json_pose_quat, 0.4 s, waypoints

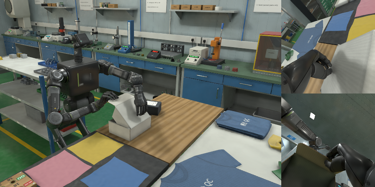R 455 -23 1036, 98 18 0, 0 0 100, 0, tips 16 44 122, 22 56 126, 4 60 123, -12 57 122, -26 59 109. L 621 16 965, -9 6 -99, -82 57 11, 3, tips 15 -38 124, 21 -56 126, 4 -56 125, -12 -57 122, -28 -58 109. Base. Camera 1551 -1047 1659, -61 71 -36, 76 65 1
{"right": {"position": [0.455, -0.023, 1.036], "rotation": [0.452, 0.454, 0.543, 0.544], "gripper": 0.000, "thumb": [0.016, 0.044, 0.122], "index": [0.022, 0.056, 0.126], "middle": [0.004, 0.060, 0.123], "ring": [-0.012, 0.057, 0.122], "little": [-0.026, 0.059, 0.109]}, "left": {"position": [0.621, 0.016, 0.965], "rotation": [0.024, 0.464, -0.884, -0.047], "gripper": 0.003, "thumb": [0.015, -0.038, 0.124], "index": [0.021, -0.056, 0.126], "middle": [0.004, -0.056, 0.125], "ring": [-0.012, -0.057, 0.122], "little": [-0.028, -0.058, 0.109]}, "base": [0.000, 0.000, 0.000]}

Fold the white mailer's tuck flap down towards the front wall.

{"right": {"position": [0.456, -0.022, 1.025], "rotation": [0.448, 0.458, 0.549, 0.537], "gripper": 0.001, "thumb": [0.017, 0.057, 0.117], "index": [0.020, 0.038, 0.118], "ring": [-0.012, 0.056, 0.122], "little": [-0.026, 0.058, 0.109]}, "left": {"gripper": 0.004, "thumb": [0.015, -0.037, 0.125]}}
